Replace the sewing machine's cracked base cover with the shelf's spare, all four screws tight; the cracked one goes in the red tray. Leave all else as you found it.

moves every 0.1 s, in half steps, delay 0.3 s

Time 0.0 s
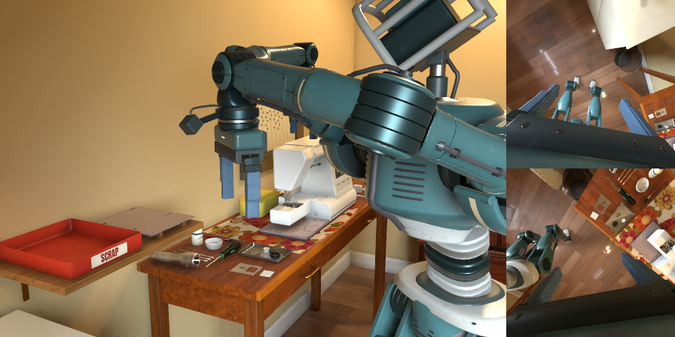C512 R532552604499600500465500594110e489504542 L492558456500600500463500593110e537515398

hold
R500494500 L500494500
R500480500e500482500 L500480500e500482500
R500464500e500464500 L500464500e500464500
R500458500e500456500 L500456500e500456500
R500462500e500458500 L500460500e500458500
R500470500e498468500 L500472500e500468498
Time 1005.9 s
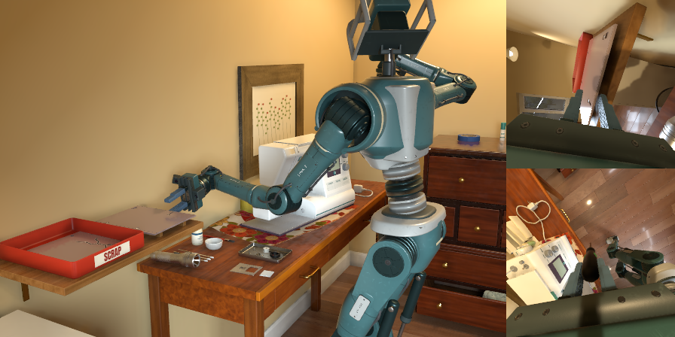C512 R621550746500600500566500425025e684529724 L434604616449520416510598517030e518598612

L507474515
L507464511
L505466506e507498513
L502478502e511500515
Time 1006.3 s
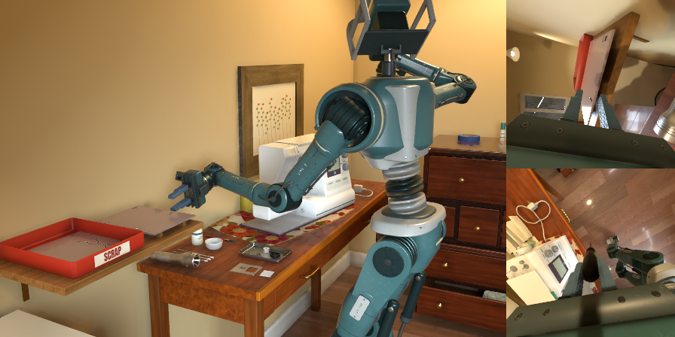C512 R621550746500600500566500425025e684529724 L436601619449520416510598517030e519597614

L500490500e507500509
hold
hold
L500500500
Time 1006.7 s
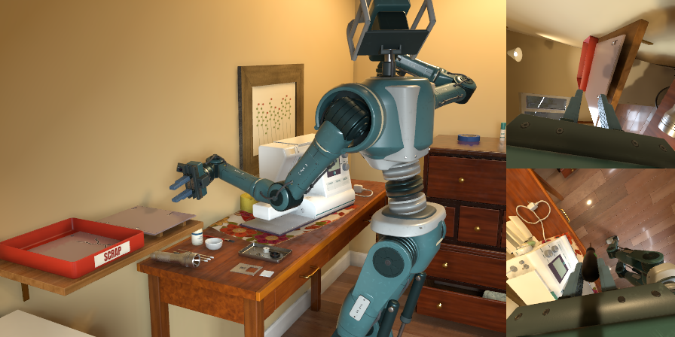C512 R621550746500600500566500425025e684529724 L437596620449520416510598517030e520597617

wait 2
L507504513505512489505
L516508527512524481509
L523510532514528479500
L521510532514526481505
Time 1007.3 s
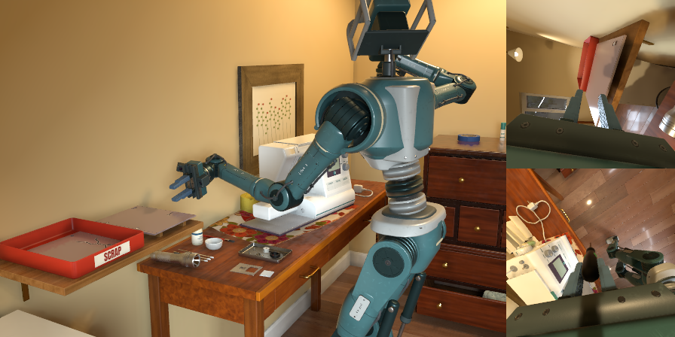C512 R621550746500600500566500425025e684529724 L437596621449520417511598517030e520597617

L519512532512526481500
L521510532512526479504
L523510532514526479500
L523510532514528479505
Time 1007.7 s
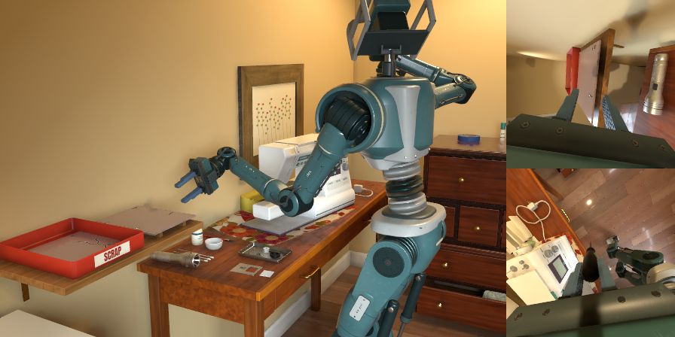C512 R621550746500600500566500425025e684529724 L442598629437540434533592523043e529601617

L523510532514528479500
L523510534514526479504
L523510534514526479500e512502501
L523510534512526479505e499504488
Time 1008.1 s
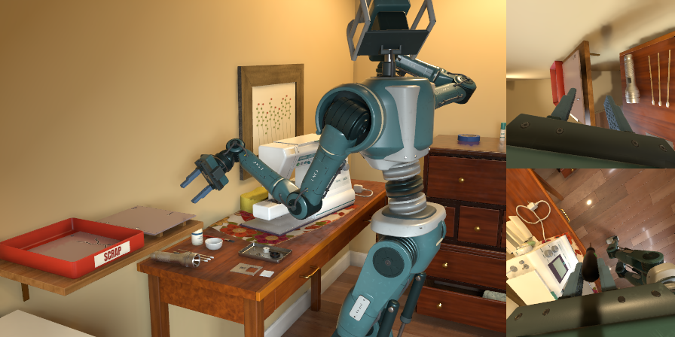C512 R621550746500600500566500425025e684529724 L447601636433556453552582524052e535603618

L525510534512526479500e499504490
L525510536514526479504e499504494
L528512538514526479500e502502498
L528512538514526479505e500502496
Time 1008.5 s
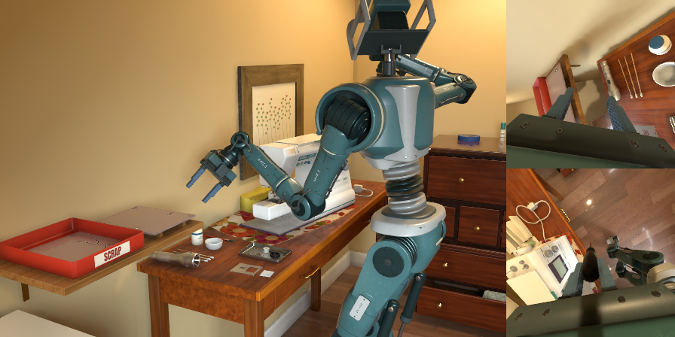C512 R621550746500600500566500425025e684529724 L452603643435571472569570519061e536604617

L530512539514528479500e502500502
L530512541514528479504e503498506
L532514545514526479500e494500499
L532516545514526479504e491500495
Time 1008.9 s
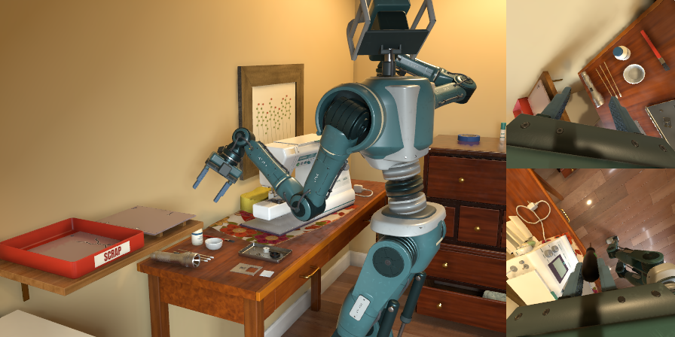C512 R621550746500600500566500425025e684529724 L458605652444583493582556510070e536604617

L532518547514526479500
L535518549514526479505
L537518553514528479500
L537520555514528479504e494498501
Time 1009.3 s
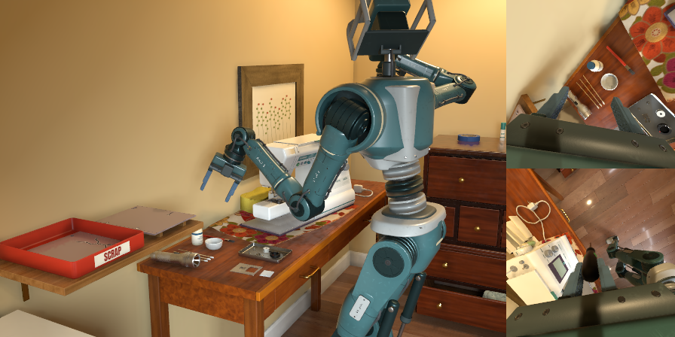C512 R621550746500600500566500425025e684529724 L464608660456589510590544500078e535604617

L539520557514526481500e485500493
L539520555514526481505e481500490
L539520555514528479500e477496488
L539520553514528479504e479494494
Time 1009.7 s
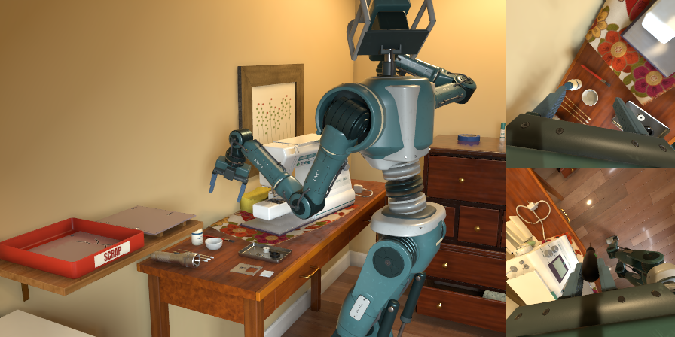C512 R621550746500600500566500425025e684529724 L473613672475593526594530484087e536603619

L539520553514526479500e480494496
L539518553514526479505e482492504
L539518553514526479500e487490509
L539518553516528478504e483488508
